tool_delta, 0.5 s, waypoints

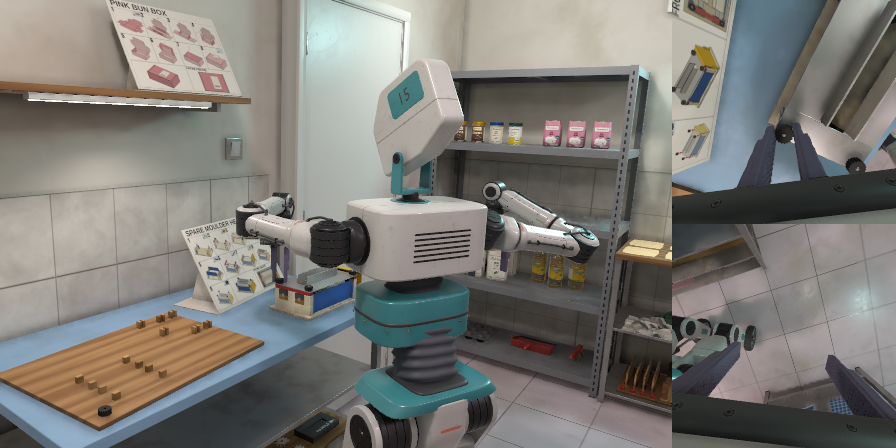R 508 463 1697, 0 100 0, 88 0 48, 128. L -172 525 1744, 0 100 0, 100 0 -3, 26. Base. Camera 635, 1 19 98, 100 -3 0

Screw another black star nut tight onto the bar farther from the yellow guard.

R500500500500500500500 L500501500500500495515 B500500500
